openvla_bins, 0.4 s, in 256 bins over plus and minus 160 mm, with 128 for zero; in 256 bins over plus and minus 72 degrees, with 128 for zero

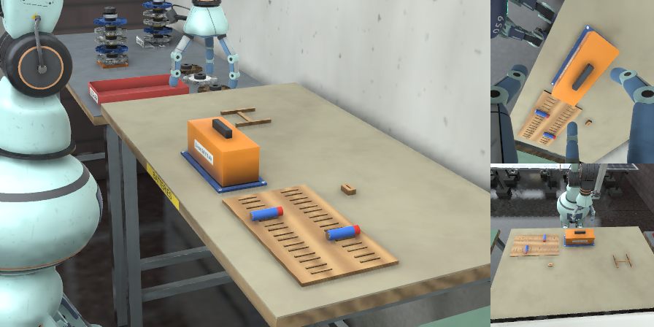R -81 -184 1485, -2 92 39, 89 -16 43, 120, tips 0 -74 148, 57 33 148, -56 32 148. Base. Camera 629, 2 -92 -39

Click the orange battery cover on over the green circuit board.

120 118 120 128 128 128 255 128 127 127 128 128 128 127 128 127 128 128 128
